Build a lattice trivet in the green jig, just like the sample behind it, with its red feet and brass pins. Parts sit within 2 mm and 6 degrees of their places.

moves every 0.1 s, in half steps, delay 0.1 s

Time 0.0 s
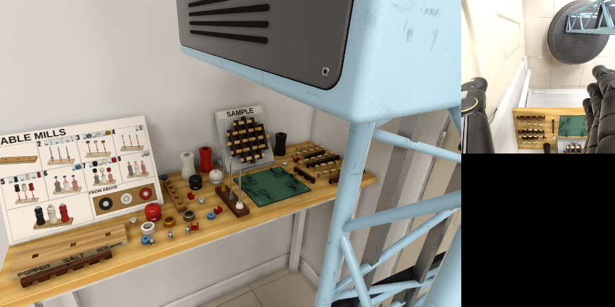C526 R641556376499600500408499461152t500408676i530590678m500590678r470590678e625372376

hold
B495500500
B482500500
B467500500
B454500500
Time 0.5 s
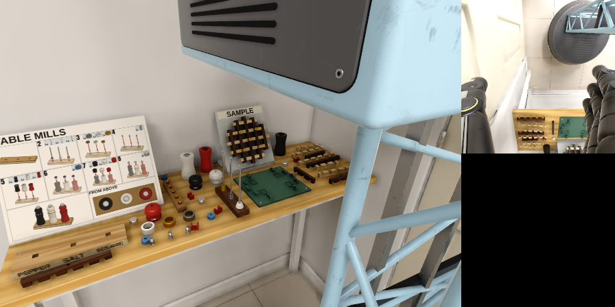C526 R642556373499600500408499461152t500408676i530590678m500590678r470590678e626372374

B448500500
B449500500
B457500499
B469500499
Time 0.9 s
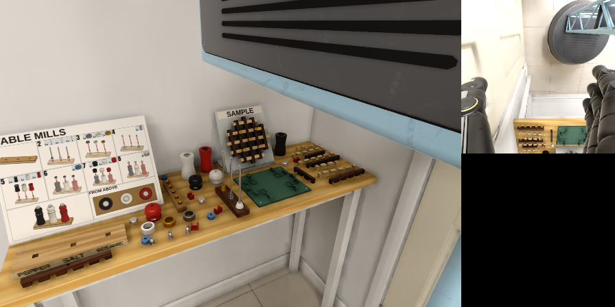C526 R652556350499600500408499462152t500408676i530590678m500590678r470590678e636372351

hold
hold
hold
hold
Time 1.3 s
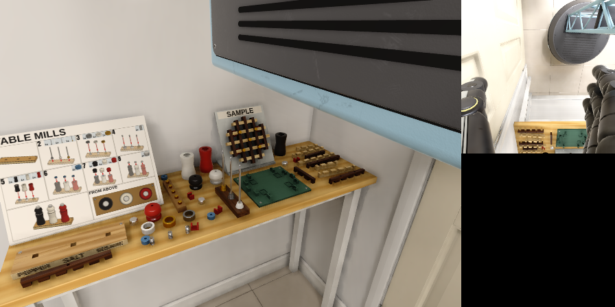C526 R653556348499600500408499462152t500408676i530590678m500590678r470590678e637372347

hold
hold
hold
hold
